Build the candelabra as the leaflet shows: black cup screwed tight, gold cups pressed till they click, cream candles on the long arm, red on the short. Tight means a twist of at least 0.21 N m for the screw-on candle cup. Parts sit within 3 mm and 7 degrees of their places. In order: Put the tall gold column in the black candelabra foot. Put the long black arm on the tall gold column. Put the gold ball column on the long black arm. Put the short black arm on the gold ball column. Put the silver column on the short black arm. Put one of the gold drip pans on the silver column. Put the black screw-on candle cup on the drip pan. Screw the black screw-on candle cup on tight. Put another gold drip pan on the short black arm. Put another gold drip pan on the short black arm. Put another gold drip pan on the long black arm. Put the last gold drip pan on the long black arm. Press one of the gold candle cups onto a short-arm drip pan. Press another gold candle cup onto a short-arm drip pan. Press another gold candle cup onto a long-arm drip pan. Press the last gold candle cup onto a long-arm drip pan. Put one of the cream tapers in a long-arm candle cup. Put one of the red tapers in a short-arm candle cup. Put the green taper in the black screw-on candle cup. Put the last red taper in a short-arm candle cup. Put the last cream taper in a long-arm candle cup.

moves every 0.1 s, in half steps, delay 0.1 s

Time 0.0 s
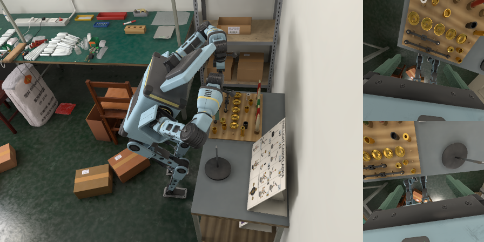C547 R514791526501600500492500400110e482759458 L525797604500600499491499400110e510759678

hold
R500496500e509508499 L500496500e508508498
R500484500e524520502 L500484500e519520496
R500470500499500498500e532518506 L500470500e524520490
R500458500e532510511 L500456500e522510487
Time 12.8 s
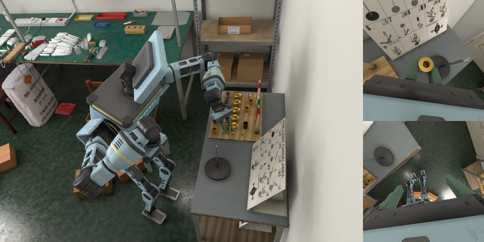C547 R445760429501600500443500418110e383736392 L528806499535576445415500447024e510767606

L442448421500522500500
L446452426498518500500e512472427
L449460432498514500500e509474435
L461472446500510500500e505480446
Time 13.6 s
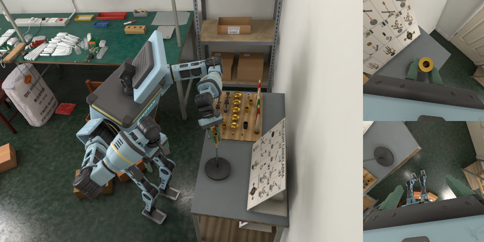C547 R445760429501600500443500418110e383736392 L509792474522576439406500466024e515760582

hold
hold
L502500502
hold
hold
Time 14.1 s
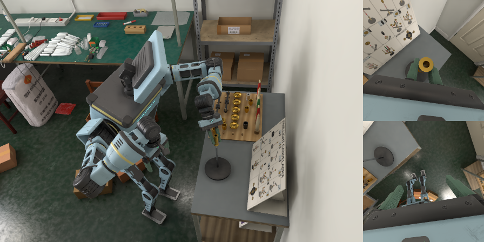C547 R444760429501600500443500418110e383736392 L509794474522576438406500466024e515761582

L502502502
L501504504
L500508502
L500510500
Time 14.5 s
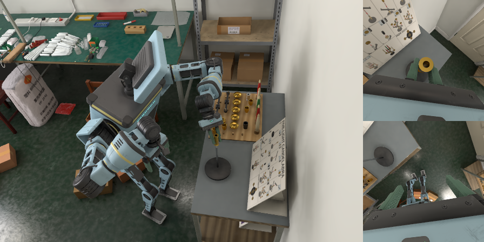C547 R445760429501600500443500418110e383736392 L509794474522576439406500466024e515761583

L500512500
L500510500
L500510500
L500512500
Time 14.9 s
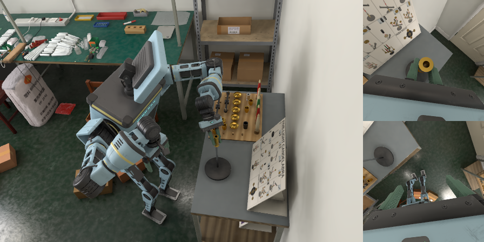C547 R445760429501600500443500418110e383736392 L509797474522576439406500466024e515763583

L500512500
L500510500
L500510500
L500512500
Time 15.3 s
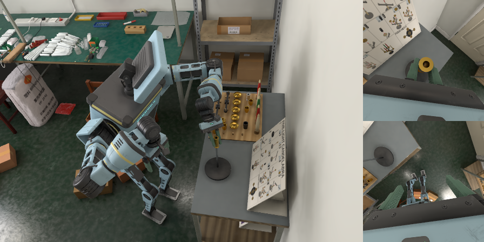C547 R445760429501600500443500418110e383736392 L509800474522576438406500466024e515764583

L500512500
L500510500
L500510500
L500508500
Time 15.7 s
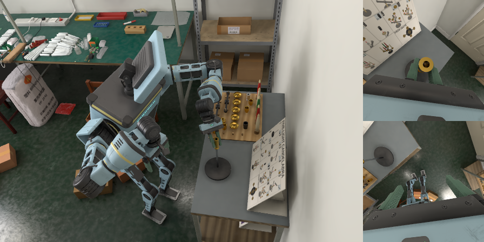C547 R445760429501600500443500418110e383736392 L509802474522576438406500466024e515765583

L500506500
hold
hold
hold
L500512500
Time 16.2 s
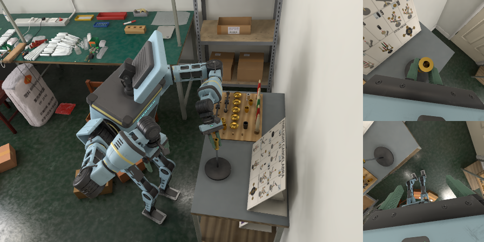C547 R445760429501600500443500418110e383736392 L509803474522576438406500466024e515766583

L500528500
L500550500
L500566500
L500576500
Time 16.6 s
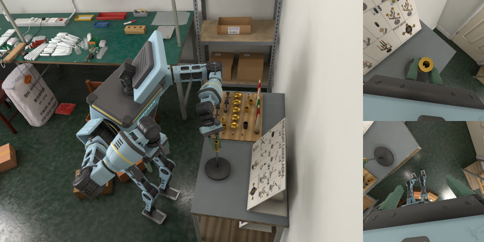C547 R444760429501600500443500418110e383736392 L509809474522576439406500466024e515769583

L500576502
L500576502
L500576500
L500576500
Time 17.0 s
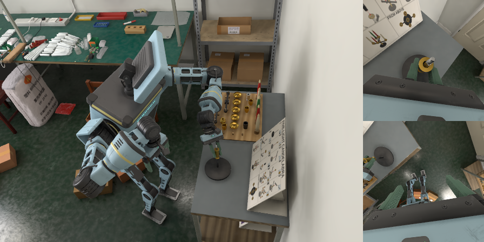C547 R444760429501600500443500418110e383736392 L509826474522576439406500466024e514779583

L502574502e493534495
L502566502504500499500
L502554502506500497500
L502540502
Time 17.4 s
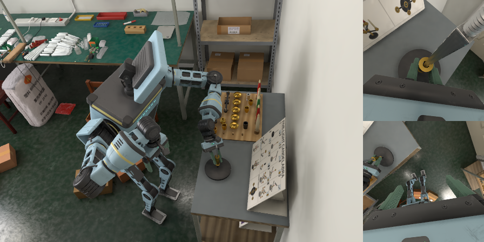C547 R444760429501600500443500418110e383736392 L509841474522576439406500466024e512786582

L501528504
hold
L501504504504500501517
hold
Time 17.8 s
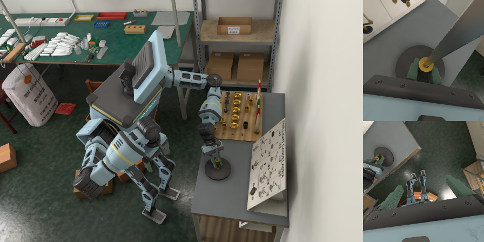C547 R444760429501600500443500418110e383736392 L509847474523577440406502466024e511790581

hold
hold
L500500498
hold
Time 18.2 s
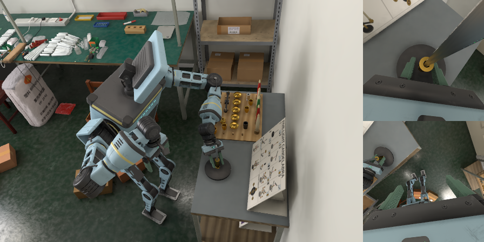C547 R445760429501600500443500418110e383736392 L510848474523578441406502466041e512789581

hold
hold
L497492510
L491482523498496502500
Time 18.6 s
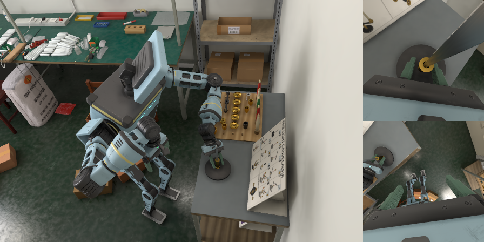C547 R445760429501600500443500418110e383736392 L509848474522578441406502466041e512789581

L486470543494480515500
L478462558490462531500
L476458571486444546500
L479460578482432558505
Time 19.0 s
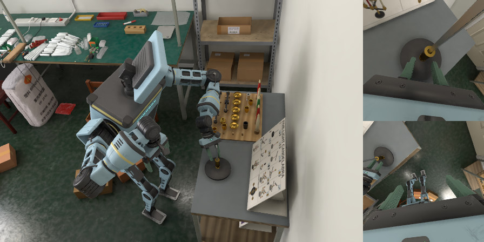C547 R445760429501600500443500418110e383736392 L506840484522578441415485449041e511789590

L485468581481424564500
L489478579481422566500e472496587
L495488578481420566500
L502494575483420566500
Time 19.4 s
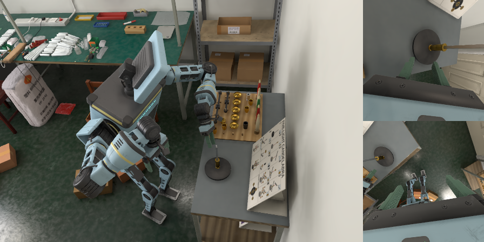C547 R445760429501600500443500418110e383736392 L503834502517579441471447420046e506789608

L506498572485422567500
L511500570487420567500
L511502568487420565500
L511504568487420565500
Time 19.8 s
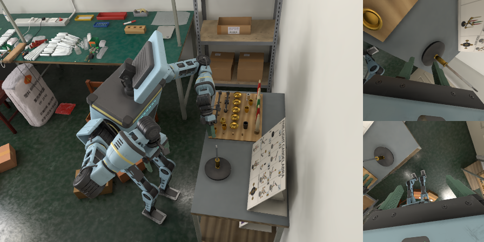C547 R445760429501600500443500418110e383736392 L504834516513580441538441429046e497786625

L511504566489420565500
L511504564491420565500
L511504564493420566500
L511504564493420566500
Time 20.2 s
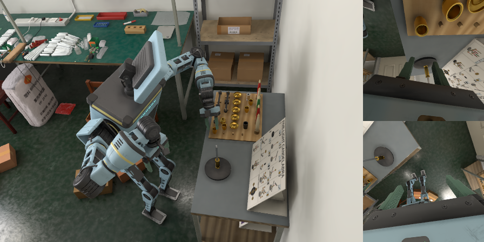C547 R444760429501600500443500418110e383736392 L507835532508580441595476481046e488779638

L511504564493420564500
L511504564495420564500
L511504564497418566500
L511504564499420566500
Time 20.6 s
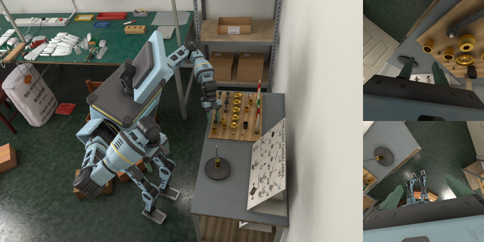C547 R444760429501600500443500418110e383736392 L509835546504581441589525539046e480770646

L511504566499420564500
L511504566501420565500
L513506568501418565500e472474514
L513506568503420563500e472480514
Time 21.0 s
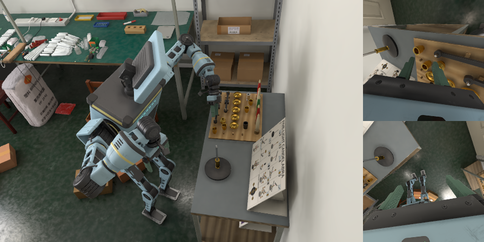C547 R445760429501600500443500418110e383736392 L512836559500581441539554575046e473762651

L513504570503420563500
L512506574505420565500
L515506579507420566500
L515508581507420564500
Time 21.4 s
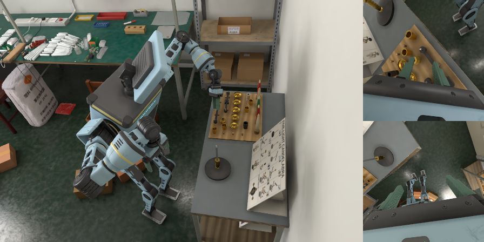C547 R444760429501600500443500418110e383736392 L515837576495581442454550573046e468757653

L515508583508422560500
L515510583509428556500
L515510571508444545500
L511510554508460533500
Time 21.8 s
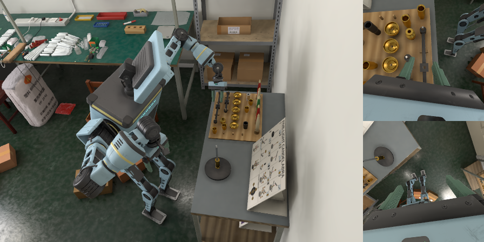C547 R444760429501600500443500418110e383736392 L519839594491581442407515535046e465753654

L506512531505476521500e502508500
L502512512503488510500
L502508502
L500504500
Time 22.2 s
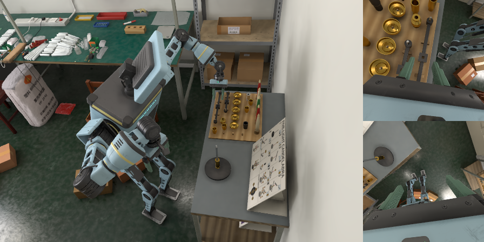C547 R445760429501600500443500418110e383736392 L520842600489581442402501519046e466754654

hold
hold
L499508496
L497516490
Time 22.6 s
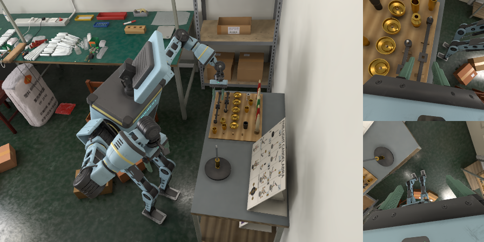C547 R444760429501600500443500418110e383736392 L520842600489581443402501520046e466754654

L496528483498498500500
L497536479
L498536482
L498530486
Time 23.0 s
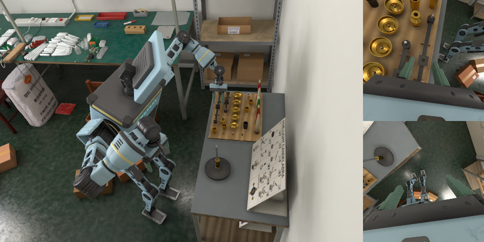C547 R444760429501600500443500418110e383736392 L519849596490581442402501519046e468756653

L497522490
L497516492
L499508496
hold
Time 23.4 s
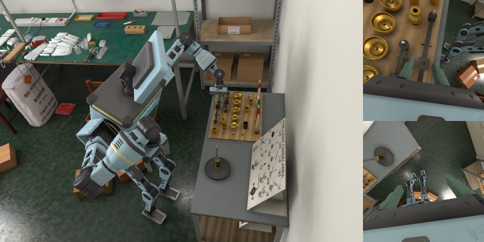C547 R445760429501600500443500418110e383736392 L519853594490581442402501519046e471759652

hold
L502500500500500500467
hold
L500500500
hold
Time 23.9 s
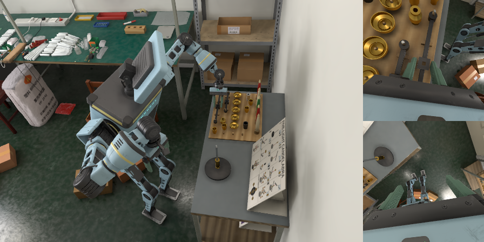C547 R444760429501600500443500418110e383736392 L519853594490581442402501519036e471760652

hold
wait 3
L500490500
L500480498
L499474494
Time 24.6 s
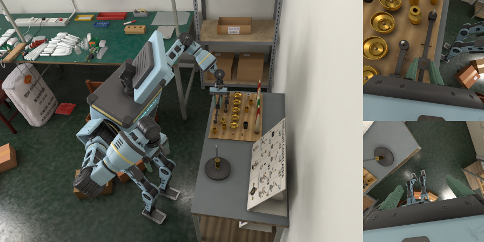C547 R445760429501600500443500418110e383736392 L519853594490581442402501519028e470759652

L498474486
L494466467500502500500
L493456447
L489446430500504500500
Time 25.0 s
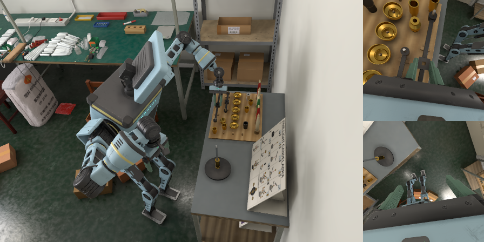C547 R445760429501600500443500418110e383736392 L518846590490581442402501519028e469757653

L489442420
L488442414500504500500
L488442414498504500500
L486442413498504500500
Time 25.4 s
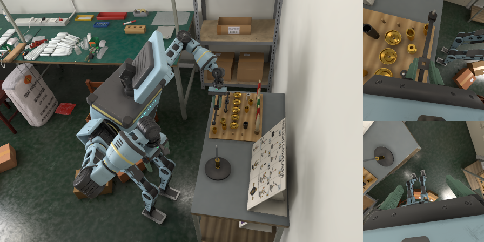C547 R444760429501600500443500418110e383736392 L516836576489581443402501521028e471757652

L488444414500504500500
L488444414500504502500
L488442414498504502500
L485442415498506500500
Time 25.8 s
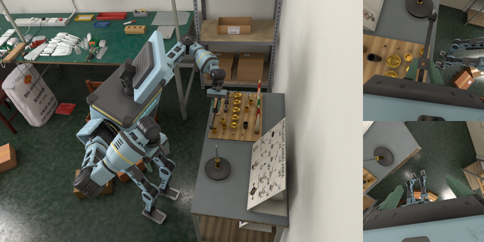C547 R444760429501600500443500418110e383736392 L513824557487581443403501525028e477764649

L488444414500506500500e559552450
L490452410500504500500
L493458404498504500500
R500502500 L495468402498506502500
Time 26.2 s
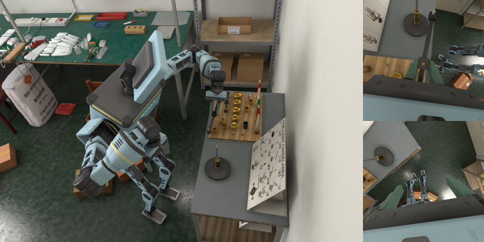C547 R444760429501600500443500418110e383736392 L510810536484581444404501529028e489775638

L497470401
L498474399500504500500
L498472399500504500500
L498474399500504500500
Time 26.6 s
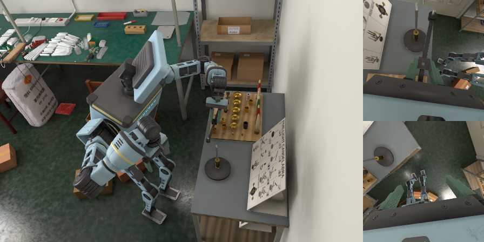C547 R445760429501600500443500418110e383736392 L509803515481581444405501533028e503784617

L499474401498504500500
L499476401498504500500
L499476403498504500500
L498482413
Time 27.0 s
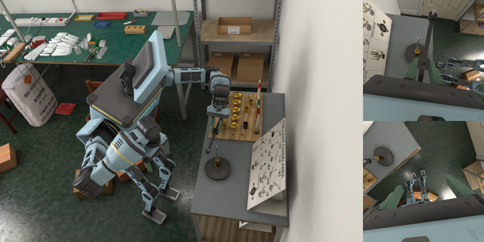C547 R445760429501600500443500418110e383736392 L508798493479581445407500536028e511785594

L498488427500502498500
L499496451
L500504472
L502512488
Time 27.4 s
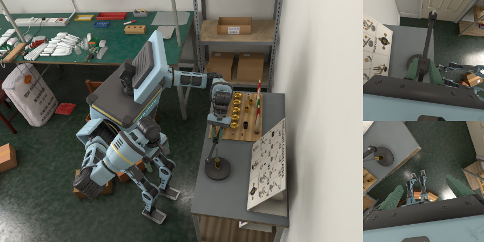C547 R444760429501600500443500418110e383736392 L508795477479581446407501538028e513783577

L500518498
L500512502
hold
hold
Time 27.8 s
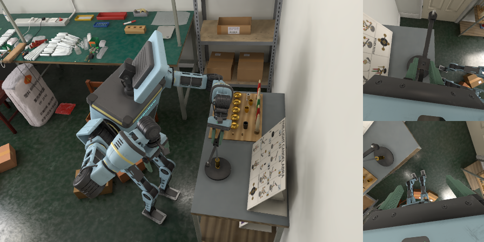C547 R445760429501600500443500418110e383736392 L508798475479581445407501537028e513784576

L500500502500500502500
L499502504
hold
L500502502
L500504500
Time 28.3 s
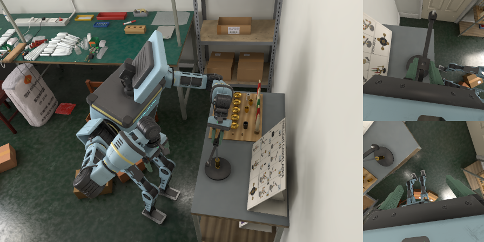C547 R445760429501600500443500418110e383736392 L508798476478581445407500537028e513785577

L500508500
L500510500
L500510500
L500510500
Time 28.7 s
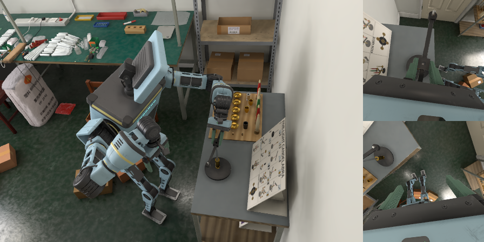C547 R444760429501600500443500418110e383736392 L508800476478581445407500537028e513786577

L500510500
L500510500
L500510500
L500510500
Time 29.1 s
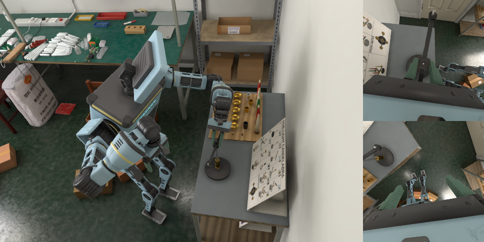C547 R444760429501600500443500418110e383736392 L508802476478581445407500537028e512787578

L500508500
L500508500e501498504
L500510500
L500510500
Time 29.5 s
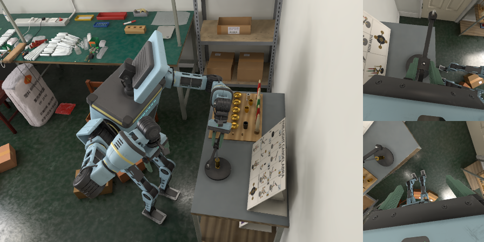C547 R444760429501600500443500418110e383736392 L508804476478581445407500537028e512787578

L500510500
L500508500
hold
hold
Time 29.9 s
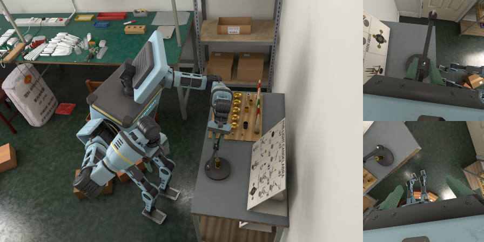C547 R444760429501600500443500418110e383736392 L508807476478581445407500537028e512788579

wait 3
L502498500
hold
hold
L502510500
L502526500
L502550500500500500500
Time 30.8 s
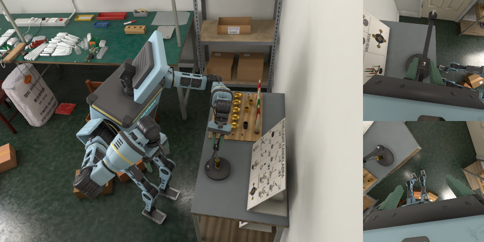C547 R444760429501600500443500418110e383736392 L508808476478581445407500538028e512788579

L502564500
L502572500
L502572500
L502564500
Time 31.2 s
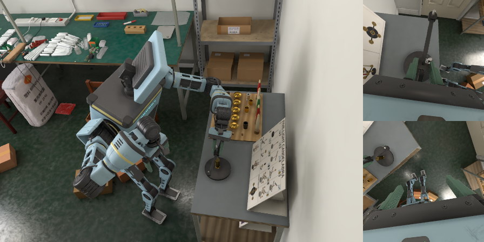C547 R444760429501600500443500418110e383736392 L508820476478581445407500538028e510794580

L502552500
L502538500
L502524500500500500500
L502510500
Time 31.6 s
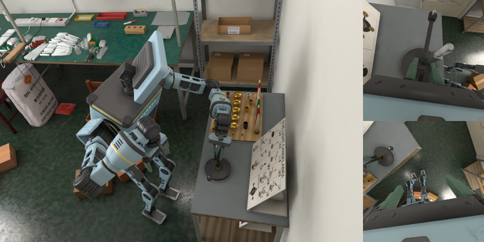C547 R444760429501600500443500418110e383736392 L508832476478581445407500538028e508800581

hold
hold
L502500500500498500500
L502500498500496500500
L502500498500496500500
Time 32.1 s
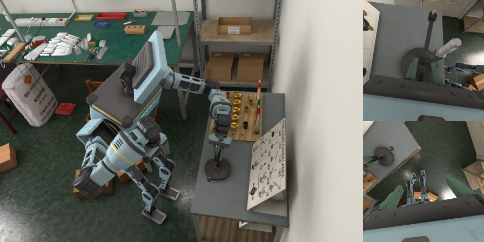C547 R444760429501600500443500418110e383736392 L508833476478580445407500537028e507800582

L502498498500496500500
L502498498500496500500
L502498498500496500500
L502498498500496500500
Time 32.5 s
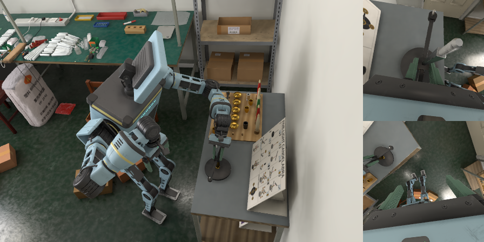C547 R444760429501600500443500418110e383736392 L508833476479581445406500535028e507801582

L502498498500494498500
hold
hold
hold
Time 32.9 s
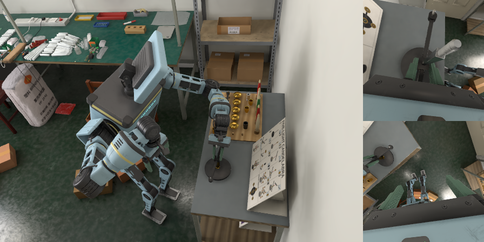C547 R444760429501600500443500418110e383736392 L508833476481581444405500532028e507801582

hold
L502498498500498500500
hold
L502498498498496500500
L502498498498496500500
L502498500500496500500
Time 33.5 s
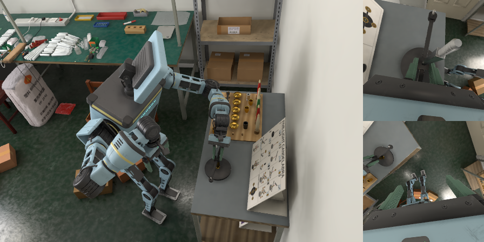C547 R444760429501600500443500418110e383736392 L508833476482581444405500531028e507801582

L502496500500496500500
L502498498500494500500
L500500500500500500500
hold
